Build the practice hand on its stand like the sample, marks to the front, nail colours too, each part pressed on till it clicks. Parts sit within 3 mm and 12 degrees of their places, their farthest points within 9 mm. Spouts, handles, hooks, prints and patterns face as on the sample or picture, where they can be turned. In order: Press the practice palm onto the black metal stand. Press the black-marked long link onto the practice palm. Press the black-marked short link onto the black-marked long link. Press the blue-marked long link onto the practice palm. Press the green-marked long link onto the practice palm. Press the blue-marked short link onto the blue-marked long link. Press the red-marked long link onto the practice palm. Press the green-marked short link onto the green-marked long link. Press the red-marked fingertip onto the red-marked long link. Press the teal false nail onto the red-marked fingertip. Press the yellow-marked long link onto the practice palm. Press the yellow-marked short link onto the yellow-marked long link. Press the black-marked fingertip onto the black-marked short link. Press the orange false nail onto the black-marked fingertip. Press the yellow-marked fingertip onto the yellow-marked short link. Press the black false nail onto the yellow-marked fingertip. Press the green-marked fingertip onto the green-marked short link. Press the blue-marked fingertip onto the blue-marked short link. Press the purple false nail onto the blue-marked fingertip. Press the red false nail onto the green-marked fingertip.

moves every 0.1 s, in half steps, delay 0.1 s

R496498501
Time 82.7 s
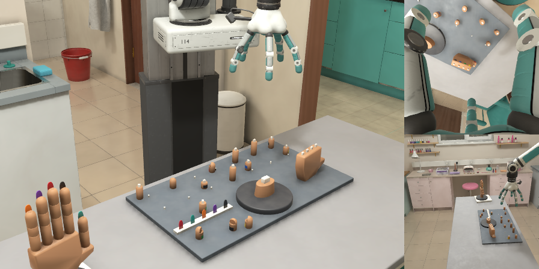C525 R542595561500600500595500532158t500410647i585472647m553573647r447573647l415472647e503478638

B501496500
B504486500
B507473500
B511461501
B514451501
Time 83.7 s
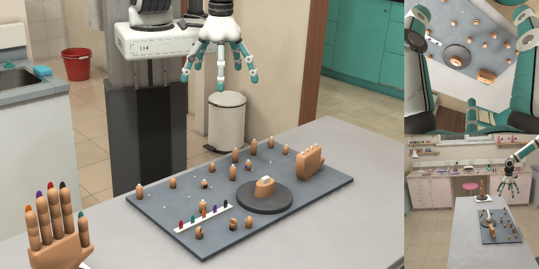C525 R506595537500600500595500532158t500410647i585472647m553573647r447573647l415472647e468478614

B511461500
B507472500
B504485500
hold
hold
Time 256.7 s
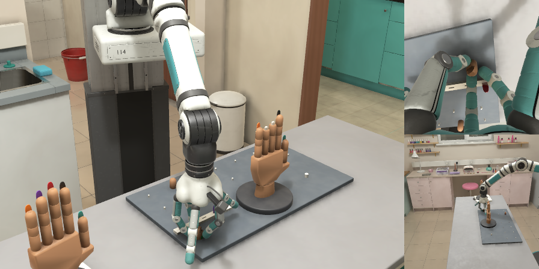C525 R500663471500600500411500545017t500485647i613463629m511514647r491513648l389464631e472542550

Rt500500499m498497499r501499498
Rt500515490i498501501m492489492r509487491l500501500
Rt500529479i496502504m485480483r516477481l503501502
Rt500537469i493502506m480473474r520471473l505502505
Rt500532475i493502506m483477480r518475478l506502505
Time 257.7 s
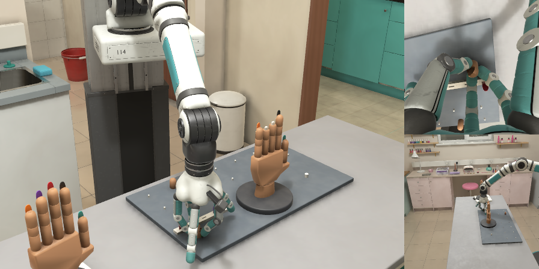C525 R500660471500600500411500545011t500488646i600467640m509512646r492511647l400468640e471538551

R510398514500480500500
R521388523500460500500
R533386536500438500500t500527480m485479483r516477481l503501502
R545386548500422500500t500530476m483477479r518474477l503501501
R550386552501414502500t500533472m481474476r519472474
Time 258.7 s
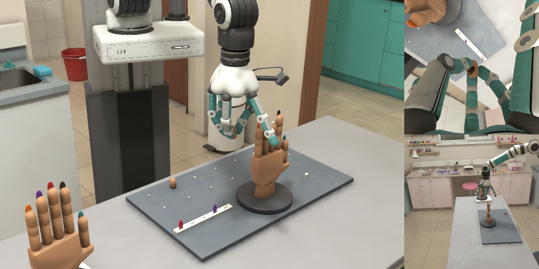C525 R520606491500600499427500432011t500488646i599468641m509512646r493511647l410471645e476502575

R548494553500408500500
R548496553500410500500m480473474r519471473l499500499
R550498552500410500500
R549498551500412500500
R545502550502418499500l501500500
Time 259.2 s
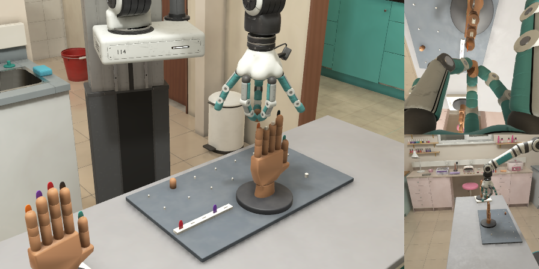C525 R535605506500600499505499400011t500488646i599468641m509512646r493511647l410471645e481499582

R537506544502428499500
R525512528500450500500
R513514515500474500500
R502510508501490498500t500532474i501500500m481475476r518472475
Rt500527480m483479481r516476480l502501501
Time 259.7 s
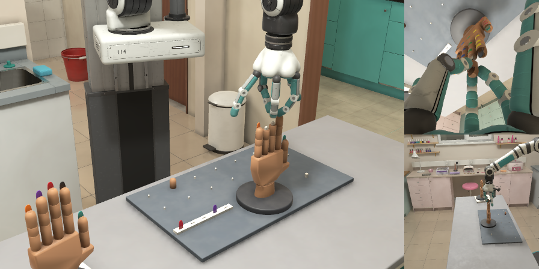C525 R543608514500600500551500414011t500488646i599468641m509512646r493511647l411471645e484499584

R496498501500500500500t500525482m485480483r514478482l501501501
Ri499500501
Ri497501502l499500500
R496498501498502501500
R496498501498508499500i499500500
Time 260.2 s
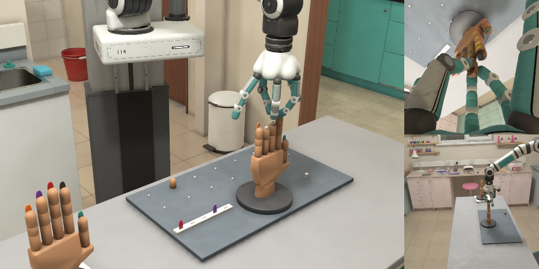C525 R543608514500600500551500414011t500488646i597468642m509512646r492511647l411472646e484499584

R497498503495514497500
R494500502495514497500i499500500
R496504501496510499500i497501501
R496508501i496501502
R498510501i496502502
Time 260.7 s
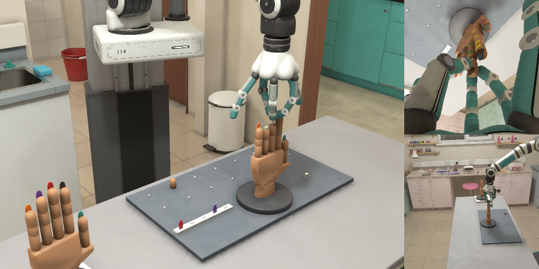C525 R542609514501600497542497410011t500488646i594469643m509512646r492511647l411471646e484498585

R498512501i496502502
R497516503
R497522503t500528479i497501501m483478480r516475479
R496528501t500531475m481476477r518473476
R496534501t500535470m481474475r520472473
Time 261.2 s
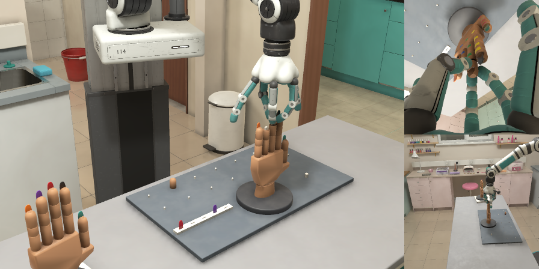C525 R543612514501600496542496410011t500488646i589471645m509512646r492511647l411471646e485500583

R496532501
Rm481474476
R496532501
hold
hold
R496520501t500519487m489486490r511484489
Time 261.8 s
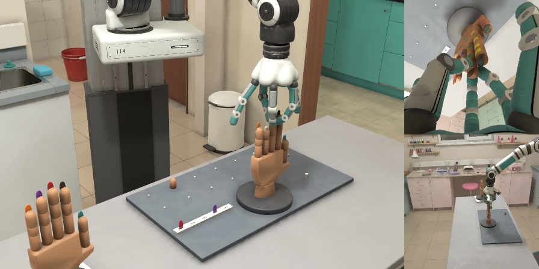C525 R543613514501600495542495410010t500488646i589472645m509512645r493511646l411471646e485500583

R496508501500500500500t500499500m500499500r500499500
R498502501m500501500r500501500
R497496503m500501500r500501500
R497486503t500501499
R496474501t500500499i502499499m500501499r500501499l498499499
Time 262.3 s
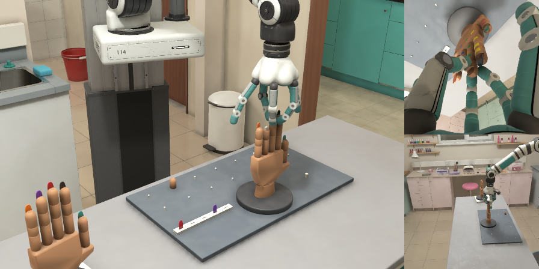C525 R543612514501600496542495410015t500485646i589472645m510513646r491513647l411471646e484499584

R496452501t500496499i503499499m503504499r497504499l497499499
R490438507500502500500t500490499i513496493m506508500r494508499l487496492
R470456521500508500500t500488500i516495491m507510501r492510500l484495489
R445486534502514499500t500489501i515495490m507509501r493509501l484495489
R417524544502522499500i511496491m504505501l489496492
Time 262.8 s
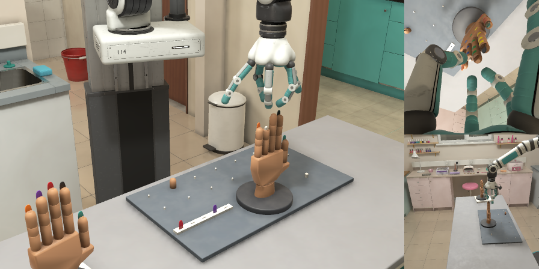C525 R537602518501600496537496407038t500473646i604466637m516522646r485522646l396466636e478492590

R395554546502528501500i508497493l493497494
R381574542502530501500l496498496
R378586530502530501500l497499497
R376590518504530501500
R375590506504530499500i501500499
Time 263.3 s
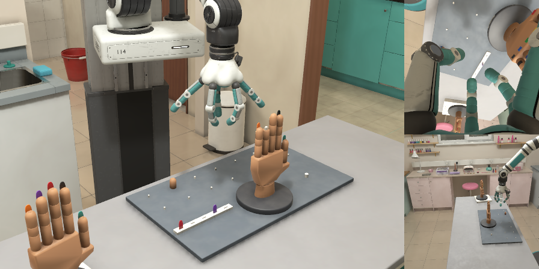C525 R506622527500600498510498401044t500470646i612464630m518524646r483524647l388464630e468488590

R380588494502528499500
R395588488502524501500
R428582489501516502500
R459572493500510500500
R483548499
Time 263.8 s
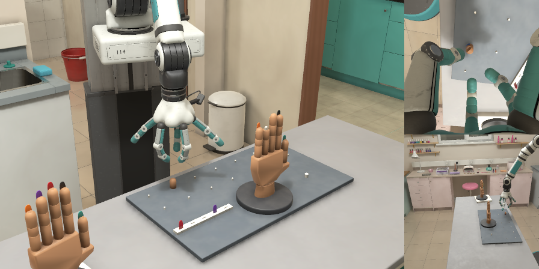C525 R482646525501600500491500400044t500470646i613464629m518524646r483525647l388463629e464497575

R494524502
R498508501
hold
hold
R501506502t500501500m499499500r501498500
R501516502500498500500t500505500m497496500r503496500
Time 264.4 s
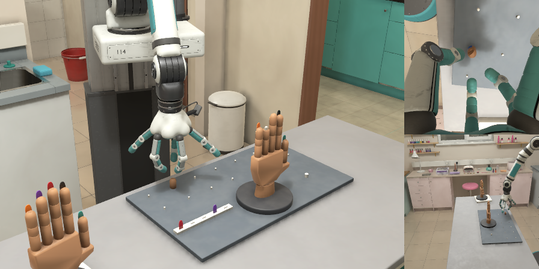C525 R482649525500600500490500400044t500470646i613464629m518524646r483524647l388463629e464499573

R498528501r503496500
R498536501498498501500t500505500m497496500r503496500
R499540502t500505500m497496500r503495500
R499538502t500505500m497496500r503495500
R496530501t500505500m497496500r503495500
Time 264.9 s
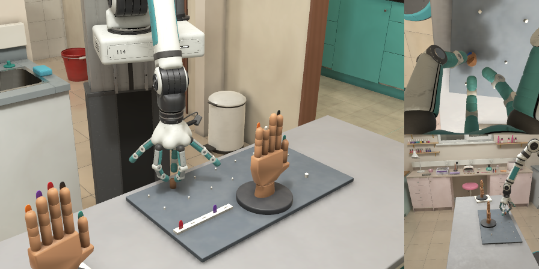C525 R482659525500600500492500400030t500477647i613464629m514519647r487519647l388463629e467506567

R498520501t500505500m497496500r503495500
R498510501t500505500m497496500r503495500
R499504502t500505500m497496500r504495500
Rt500505500m497496500r504495500
Rt500500499m496496500r501499499
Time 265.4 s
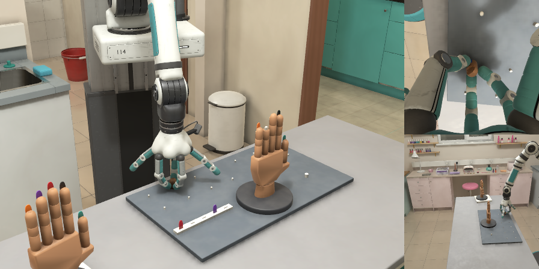C525 R482663525500600500492500400016t500484647i613464629m510514647r491513648l388463629e467508566

Rt500501499m499499499r502498498
Rt500515491i497501503m492489492r510487491l502501502
Rt500528481i494502505m486481484r516478483l505502504
Rt500528481m485481484r516478483l506502505
Rt500526481i494502505r515479483l506502505
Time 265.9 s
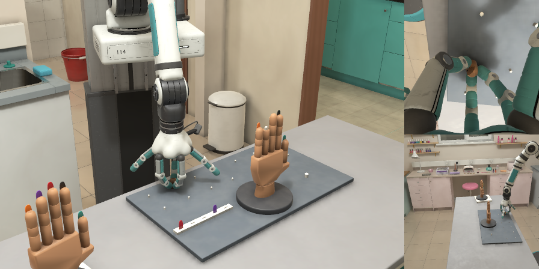C525 R482663525500600500492500400011t500487646i609465632m509511646r492511647l391465632e467508566

R498492501t500525482i494502505l506502505
R498480501i494502505l506502504
R498456501i494502504l506502504
R501432502i494502504r514478482l506502504
R514412498500494500500i493502504m485481484l507502504
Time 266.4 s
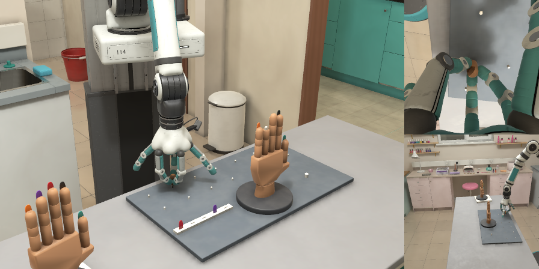C525 R482656524500600499492499400011t500487646i601468639m509511646r493511647l400467638e466502571

R533400493502486499500i493502504l507502504
R564396484502478499500t500528479i494502504m483478481r516476480l507502504
R589396477500470500500t500531475i494502503m482476478r518473476
R603398475500464500500t500533472i496501502m480474475r519471473l505501503
R607398474500462500500i498500500
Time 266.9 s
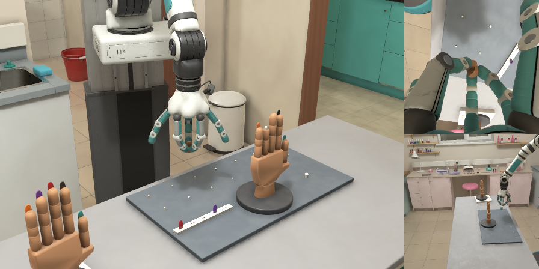C525 R498629520500600499511499401011t500487645i591470644m509511646r493511647l408470644e468491584

R609402474500460500500i498500500l502501501
R609410474500460500500
R605434475502462499500
R597460477501466498500
R576490481499474498500
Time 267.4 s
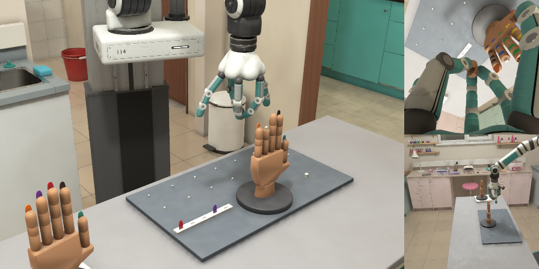C525 R529607513499600500547500412011t500488645i589471645m509511646r493511647l411471645e478495585

R548512487499482498500t500530476m482476477r517473476
R524520495499490498500t500529477i500501501m482476478r517473477l501500500
R506516498t500525483i499501501m484480483r514477482
R496508501t500524483m485481483r514478482
hold
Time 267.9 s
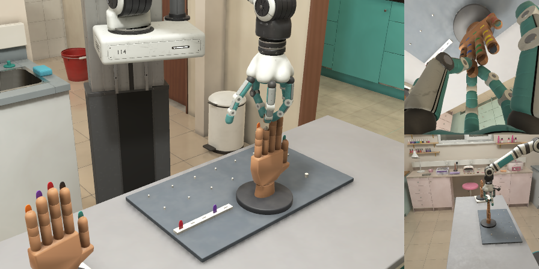C525 R539610510500600500557500418011t500487646i588471645m509511646r492511647l412471645e483500582

Ri501500500m485481484l499500500
hold
R498498501
R498502501497506497500
R496506501495510495500
R496508501495508497500
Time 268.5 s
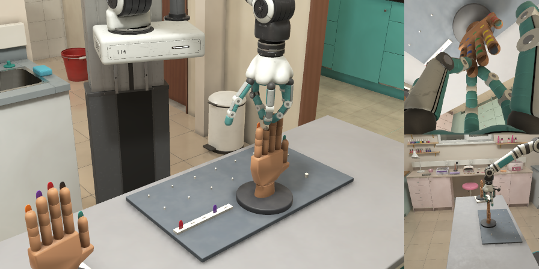C525 R539611510502600498554498416011t500487646i589471645m509511646r492511647l411471645e482499582

R496510501498506499500
R496514501
R496516501
R497520503t500528479m483479481r515475479
R499526502t500531476m482476478r517473476
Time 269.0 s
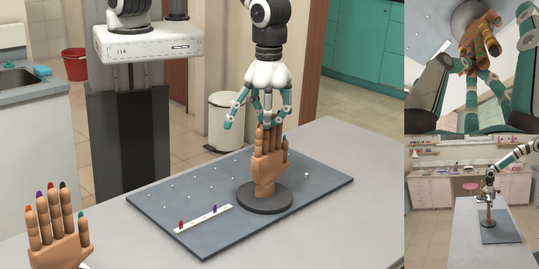C525 R538613510503600496551495414011t500487646i589471645m509511646r492511647l411471645e483500582

R498530501t500533472m480474475r519471473
R497532503t500534471m481475476r520473474
R497532503
R496532501
hold
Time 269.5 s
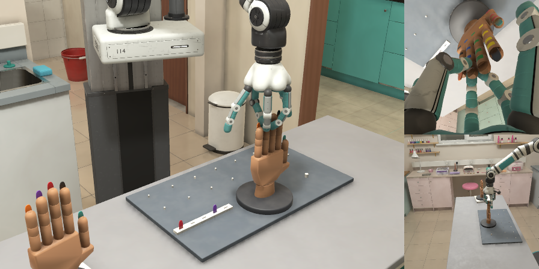C525 R538615510503600496551495414010t500487645i589471645m508511645r493511646l411471645e483500581

hold
R496520501501500502500t500527480m485480483r516478481
R498508501500500500500t500510494m495493495r506492495
R498504501t500499500m499500500r500499500
R498498501m500501500r500501500
R497488503m500501500r500501500
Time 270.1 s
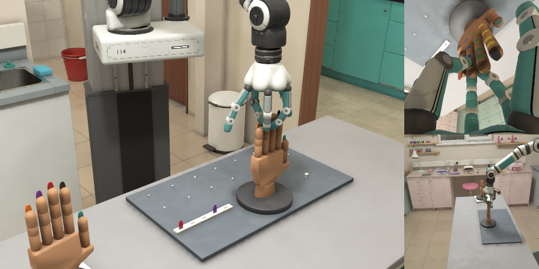C525 R538614510503600495551494414013t500485646i589471645m509512646r492511647l411471645e482500582

R497478503t500501499r500501499
R496458501t500499499m501502499r499502499
R494446500t500494499i508497496m504506500r495507499l492497496
R479460493498498499500t500491501i513495492m505507501r494508500l487496492
R460488482495494495500i513495492l484495490
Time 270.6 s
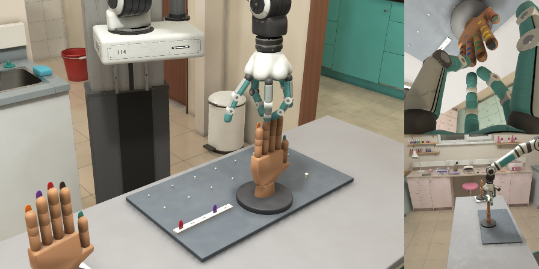C525 R538606510503600495551494414022t500481645i593470644m511516645r489515646l407470644e479496585

R432518465490490493500i512496492l487496491
R410540454485488492500i511496491l490497493
R401562451485486492500t500499500i509497493m501501500l492497493
R404576454485486492500
R426582465490490493500i504499497
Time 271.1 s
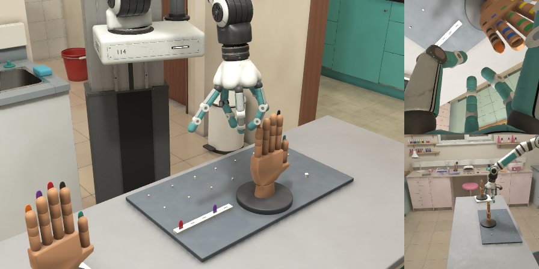C525 R517616498511598485559481422033t500475646i610464632m514520646r485520646l390464632e470495580

R452582478492494494500l498499498
R476584490
R491582498
R499574502
R499562502
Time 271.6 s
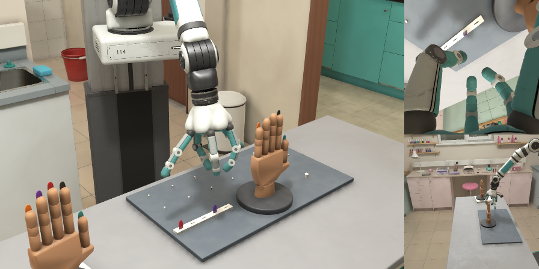C525 R509639494515597482562476425034t500475646i611464630m515520646r485520646l387463629e471505569

R499540502
R498520501
hold
hold
R497498503
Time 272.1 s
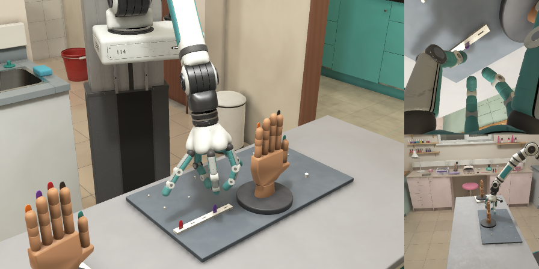C525 R509647494515597481562476425034t500475646i611464631m515520646r485520646l387463629e472509567

hold
R498500501t500501500m499499500r500499500
R498506501t500504500m497497500r502497500
R499514502
R497526503t500504500m497496500r503497500
